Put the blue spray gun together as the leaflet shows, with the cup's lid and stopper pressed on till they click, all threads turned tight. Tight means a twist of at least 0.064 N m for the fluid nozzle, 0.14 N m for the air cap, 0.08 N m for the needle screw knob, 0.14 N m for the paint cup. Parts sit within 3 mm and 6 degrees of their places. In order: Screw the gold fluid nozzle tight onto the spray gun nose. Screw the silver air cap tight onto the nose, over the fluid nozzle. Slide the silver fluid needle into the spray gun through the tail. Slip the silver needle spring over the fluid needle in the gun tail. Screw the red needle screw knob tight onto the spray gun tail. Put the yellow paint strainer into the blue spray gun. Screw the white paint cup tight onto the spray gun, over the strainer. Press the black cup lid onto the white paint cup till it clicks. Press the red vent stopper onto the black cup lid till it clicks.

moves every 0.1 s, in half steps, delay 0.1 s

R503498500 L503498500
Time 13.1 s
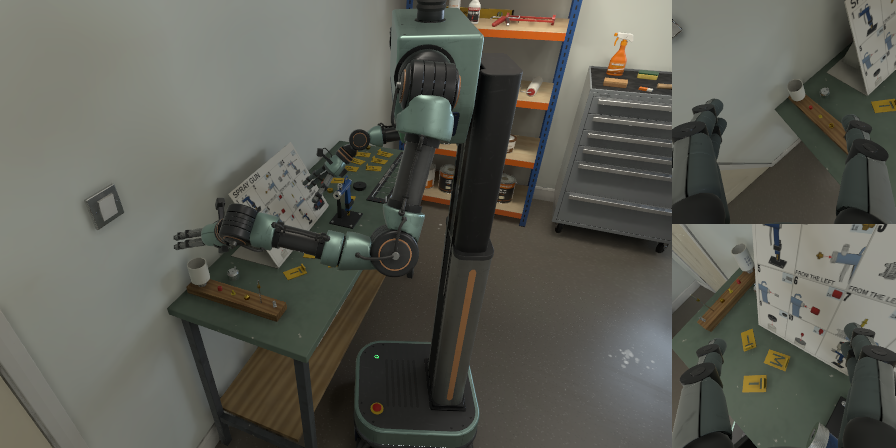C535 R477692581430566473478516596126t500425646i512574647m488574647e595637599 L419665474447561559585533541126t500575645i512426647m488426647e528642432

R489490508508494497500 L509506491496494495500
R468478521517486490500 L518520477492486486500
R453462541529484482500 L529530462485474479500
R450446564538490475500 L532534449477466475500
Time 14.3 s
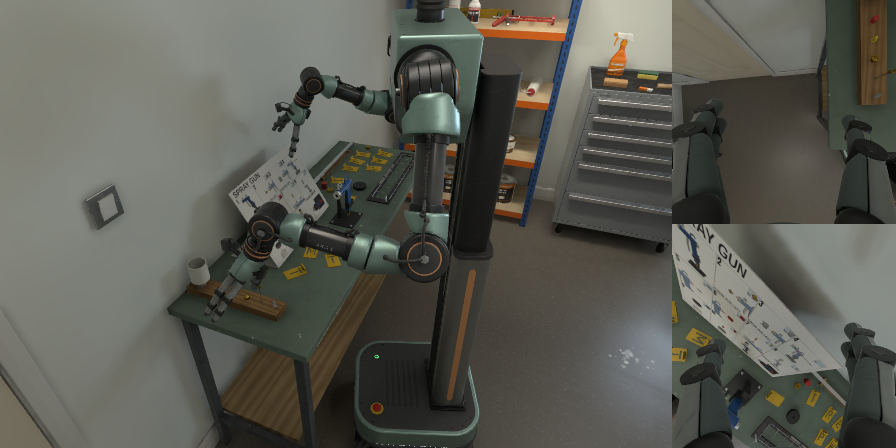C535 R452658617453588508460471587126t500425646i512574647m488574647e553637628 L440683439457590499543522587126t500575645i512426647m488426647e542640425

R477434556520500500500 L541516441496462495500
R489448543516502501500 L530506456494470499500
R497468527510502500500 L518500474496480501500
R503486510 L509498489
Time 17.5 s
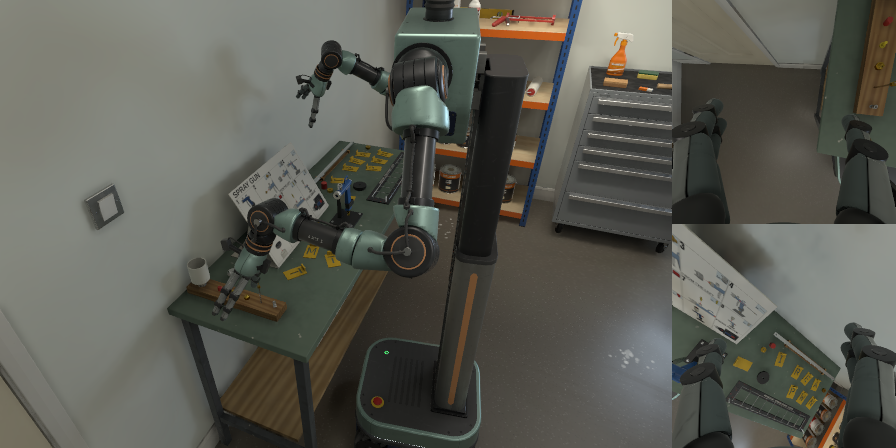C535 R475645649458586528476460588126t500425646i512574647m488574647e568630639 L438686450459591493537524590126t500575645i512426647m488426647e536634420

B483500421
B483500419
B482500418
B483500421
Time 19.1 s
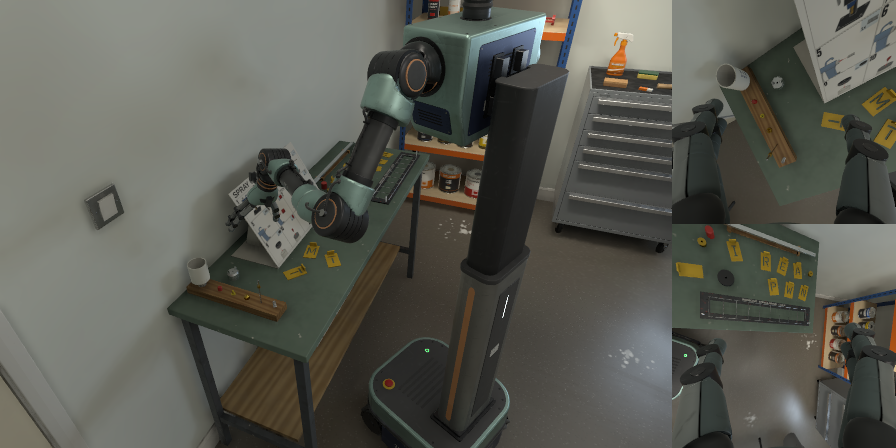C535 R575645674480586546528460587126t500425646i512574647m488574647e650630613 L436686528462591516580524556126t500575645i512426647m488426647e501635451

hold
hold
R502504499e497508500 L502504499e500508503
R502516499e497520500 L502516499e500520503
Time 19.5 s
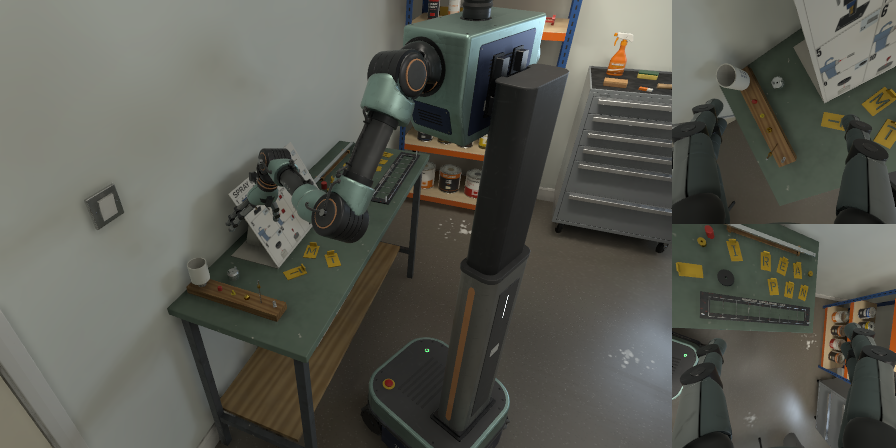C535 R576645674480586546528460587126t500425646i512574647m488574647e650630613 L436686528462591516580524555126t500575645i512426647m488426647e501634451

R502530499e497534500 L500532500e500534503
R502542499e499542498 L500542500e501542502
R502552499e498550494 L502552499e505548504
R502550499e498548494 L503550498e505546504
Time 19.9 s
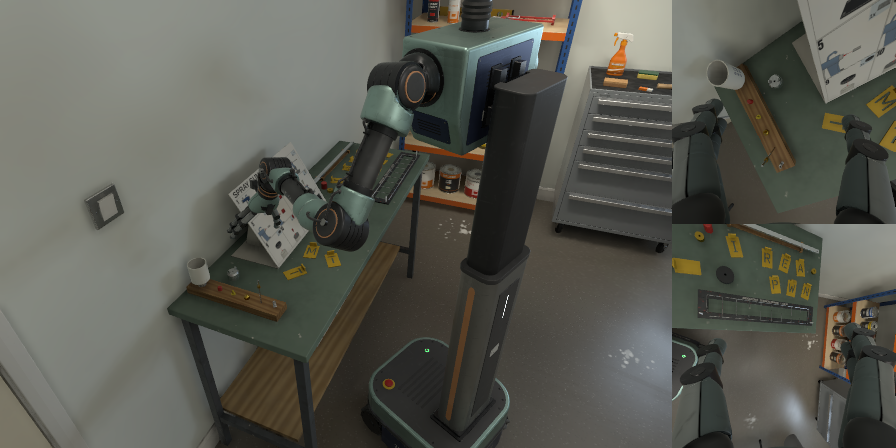C535 R576653674480586546528460587126t500425646i512574647m488574647e650636613 L436694528462591516580524555126t500575645i512426647m488426647e502641451

R500544497e498546497 L503544498e502544503
R502540496e497544500 L502540499e500544503
R502538499e498542501 L499540498e498542501
R502540499e498542501 L499540498e498542501
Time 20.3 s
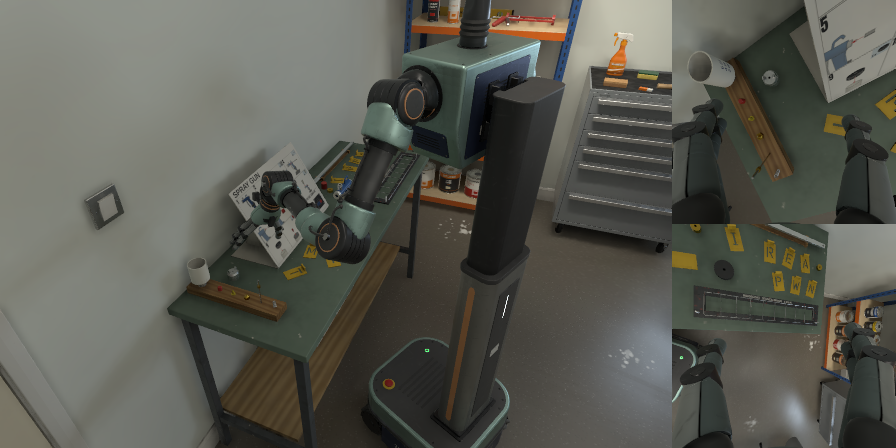C535 R576662674480586546528460587126t500425646i512574647m488574647e650645612 L436704528462591516580524555126t500575645i512426647m488426647e502650452

R502540499e498542501 L502538499e498542501
R502540499e498544501 L502538499e500544500
R502540499e497544500 L502540499e501544502
R502542499e497544500 L502542499e501544502
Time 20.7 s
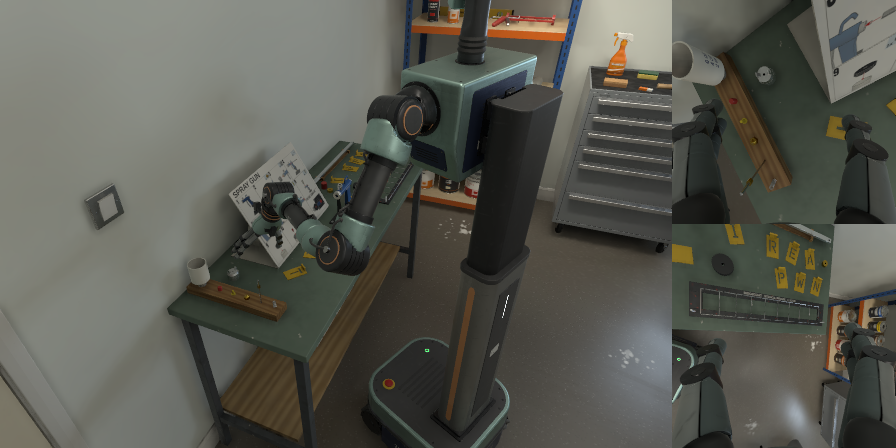C535 R576671674480586546528460587126t500425646i512574647m488574647e650654612 L436713528462591516580524555126t500575645i512426647m488426647e502659452

R502538499e498542501 L502538499e500542500
R500532497e499540506 L502532499e496540498
R500518497e499530508 L502518499e492528496
hold
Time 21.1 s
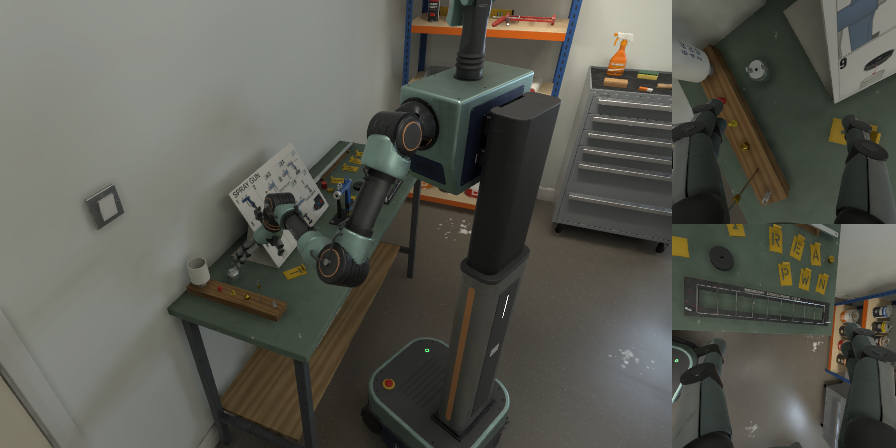C535 R575679674480586546528460587126t500425646i512574647m488574647e650663612 L436720528462591516580524556126t500575645i512426647m488426647e502668451

hold
R503498498
hold
hold
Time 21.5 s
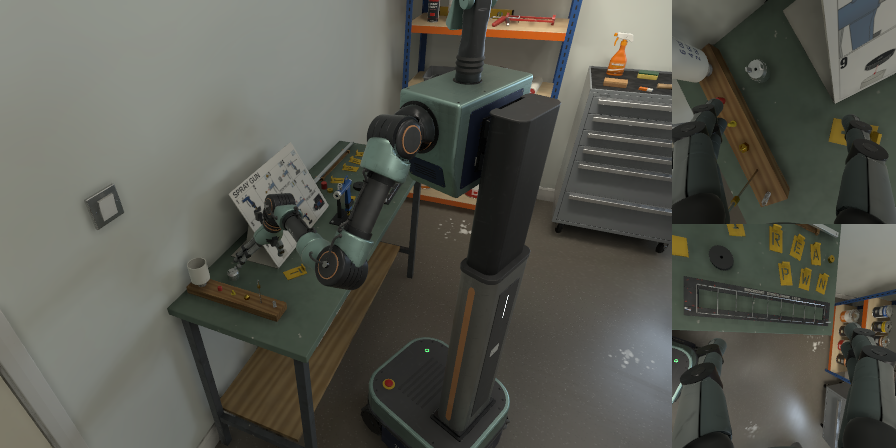C535 R576679674480586546528460587126t500425646i512574647m488574647e650664613 L436720528462591516580524556126t500575645i512426647m488426647e501669451

L500502493499498498500t500493500i500507500m500507500
L499504488499496496500t500488500i500512500m500512500
L497502485500496493500t500489500i500512500m500512500
L497502482500494493500t500491500i500511500m500511500
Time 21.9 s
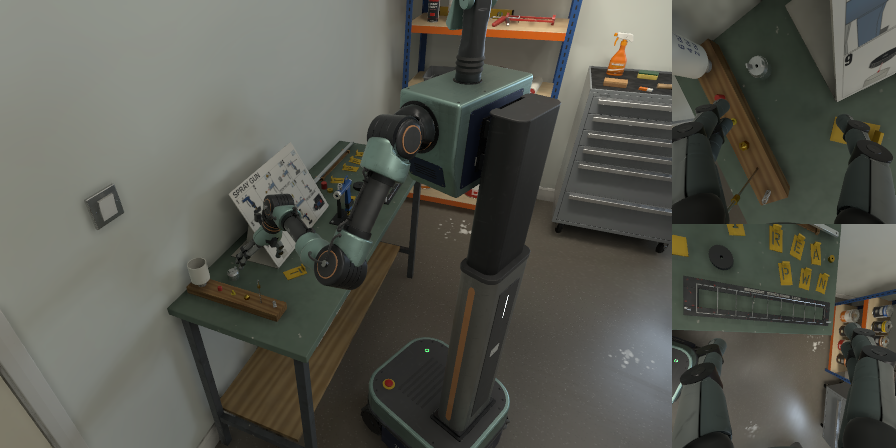C535 R576679674480586546528460587126t500425646i512574647m488574647e650664613 L436721526463592515579522557114t500566646i512435647m488435647e501669451

L496500481498494494500t500493500i500511500m500511500
L496498481498492494500t500494500i500511500m500511500
L495496479499490491500t500494500i500511500m500511500
L494496478499490491500t500494500i500511498m500511498
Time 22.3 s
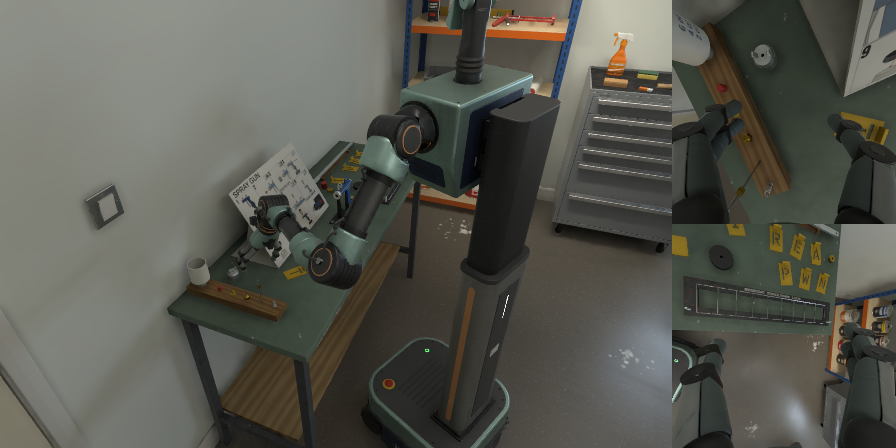C535 R576679674480586546528460587126t500425646i512574647m488574647e650664613 L435721523467594512577519561093t500558646i512448647m488448647e497666449

L492496476499490491500t500493499i500511493m500511493
R502498499 L491496474499490491500t500492499i500512488m500512488
L492496471499488491500t500491498i500512486m500512486
L490496470499486491500t500491495i500511490m500511490
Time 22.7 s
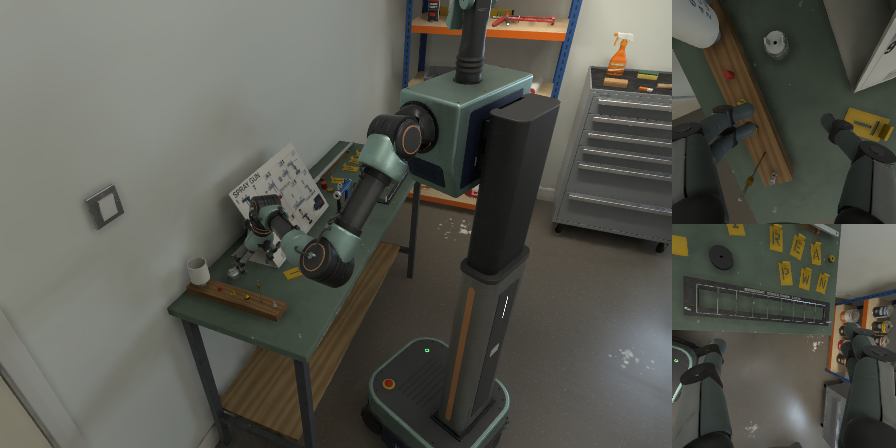C535 R576679674480586546528460587126t500425646i512574647m488574647e650664613 L433721518473596509574515566069t500549645i512463638m488463638e493661446

L492498469497486490500t500491492i500511495m500511495
L493498470498486487500t500490488i500510498m500510498
L493498470498486487500t500488488i500506499m500506499
L493496470498488487500t500490492i500504500m500504500
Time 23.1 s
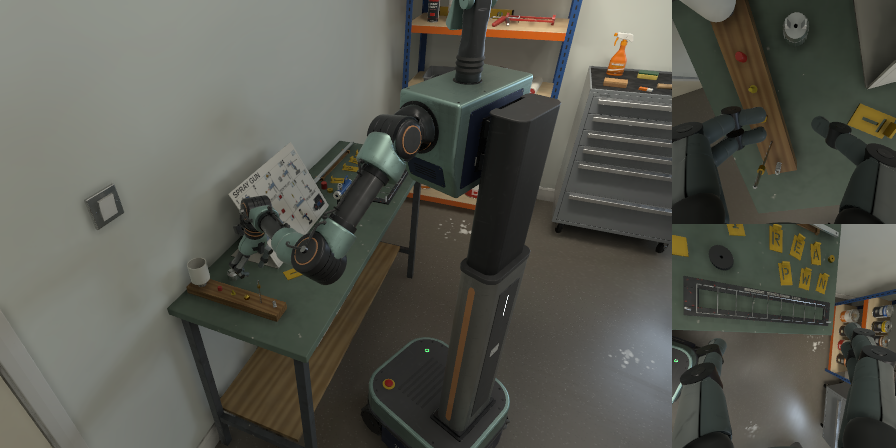C535 R576679674480586546528460587126t500425646i512574647m488574647e650664613 L431721511480598505567510573043t500536635i512476631m488476631e489656444

L496496471498488487500t500493496i500502500m500502500
L497494472498488487500t500494499
L497494475498490487500t500495500
L495492476499490488500t500496500
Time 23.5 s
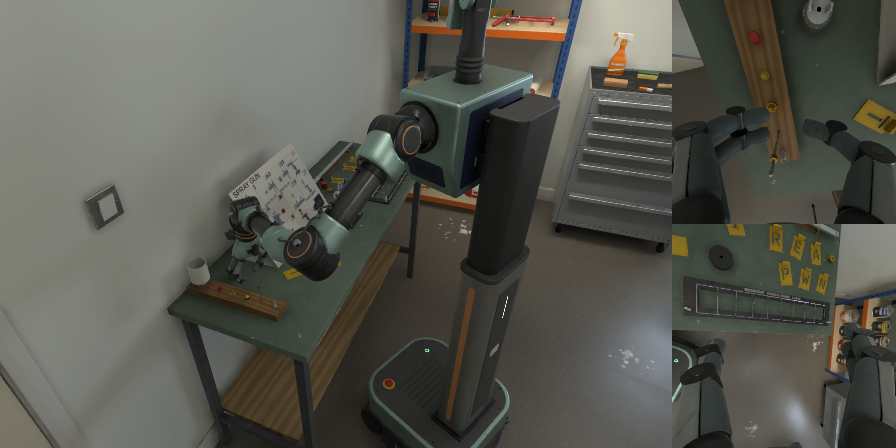C535 R576679674480586546528460587126t500425646i512574647m488574647e650664613 L430720506490599502562505579031t500526629i512479631m488479631e485652443

L496492478499490491500t500494499i500503499m500503499
L497492480499492491500t500499500i500502500m500502500
L500496483499492491500t500495498i500505498m500505498
L499502486500492493500t500500501i500499501m500499501
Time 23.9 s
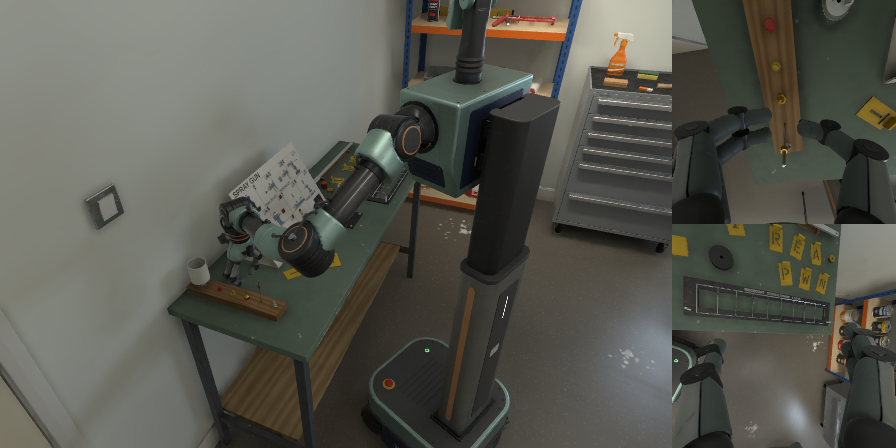C535 R576679674480586546528460587126t500425646i512574647m488574647e650664613 L429719501497600501557501582025t500522629i512480630m488480630e483648442

L500508490
L499510496500498497500i500497501m500497501
L502514499499500498500
L503514500
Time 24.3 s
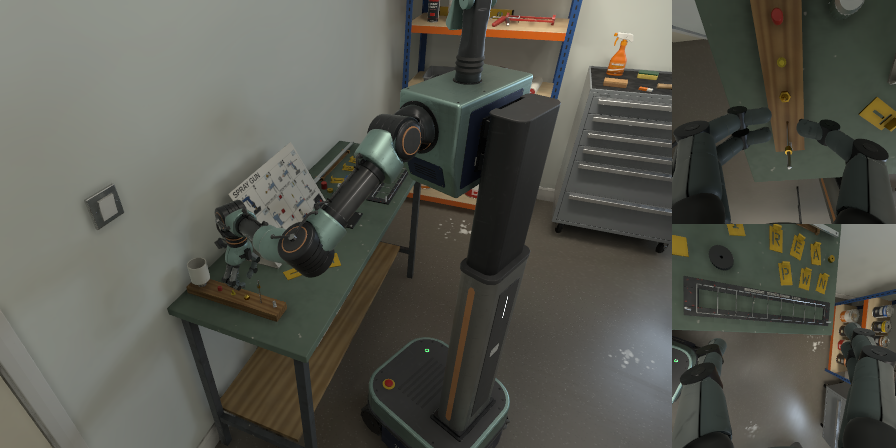C535 R576679674480586546528460587126t500425646i512574647m488574647e650664613 L429721500500600500554500584025t500522630i512480631m488480631e483648442

L502514499
L502512499
L502510499
L502510499
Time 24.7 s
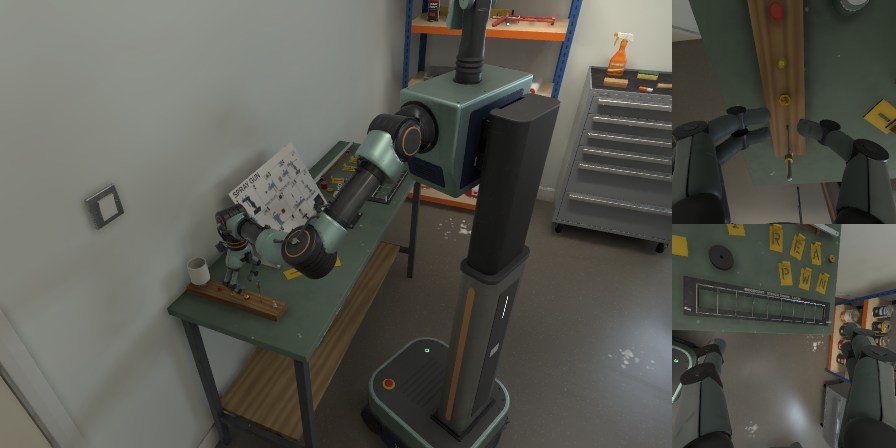C535 R576679674480586546528460587126t500425646i512574647m488574647e650664613 L429724500500600500554500584026t500522630i512479631m488479631e484652444

L502508499
L502506499
hold
hold
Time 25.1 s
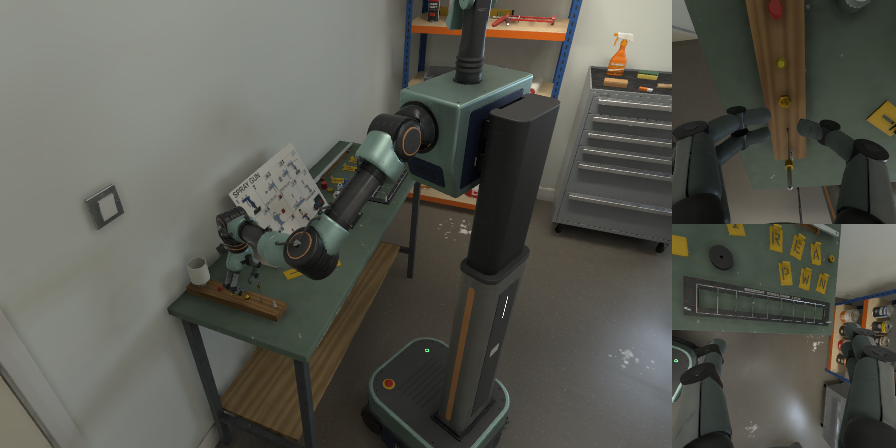C535 R576679674480586546528460587126t500425646i512574647m488574647e650664613 L429726500500600500554500584026t500522630i512479631m488479631e485653445

hold
L502520499500498500500
L502540499501496502500
L503548500
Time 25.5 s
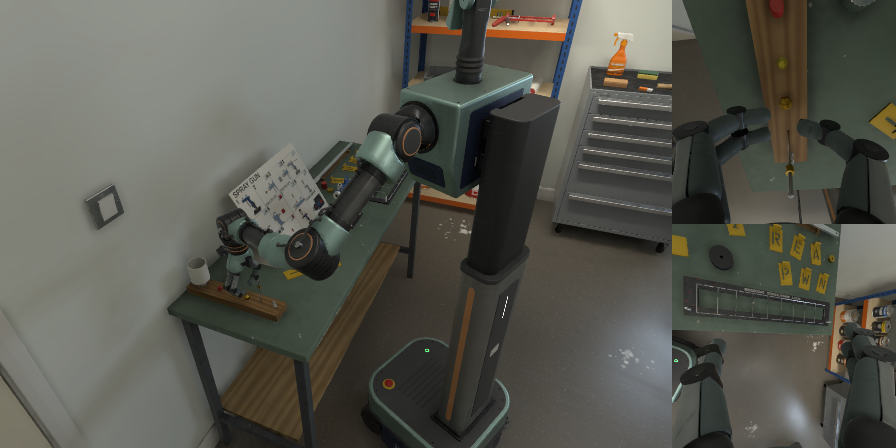C535 R576679674480586546528460587126t500425646i512574647m488574647e650664613 L429729500500600500553500585026t500522630i512479631m488479631e485655446

L503544500500498500500
L502536499
L502528499
L502514499
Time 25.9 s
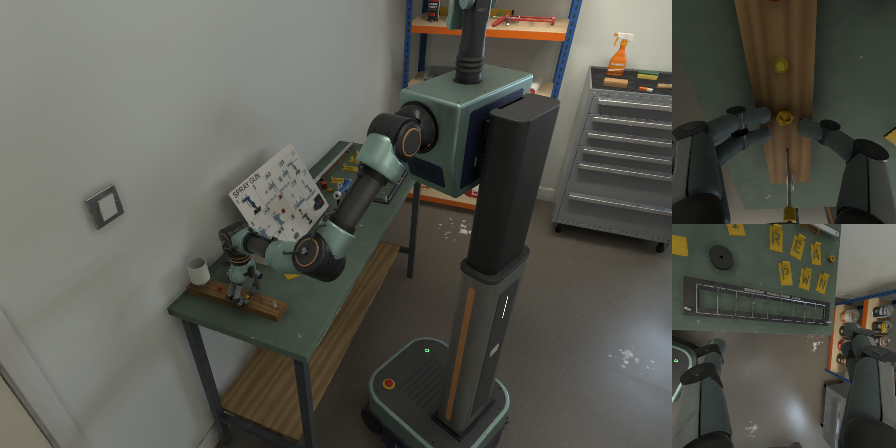C535 R576679674480586546528460587126t500425646i512574647m488574647e650664613 L429738500500600500552500585026t500522630i512479631m488479631e489661451

hold
Lt500501500
Lt500495500i500504500m500504500
Li500505500m500505500
hold
